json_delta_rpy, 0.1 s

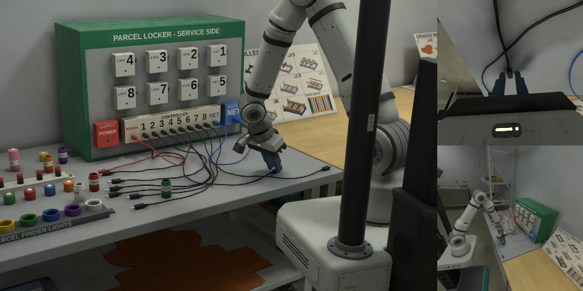R 473 72 23, 20 -43 -88, 91 42 0, 21. Base. Camera -940 721 618, 90 -30 -33, -31 -95 2

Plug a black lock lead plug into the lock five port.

{"arm": {"position": {"x": -0.5, "y": -0.2, "z": -2.3}}}
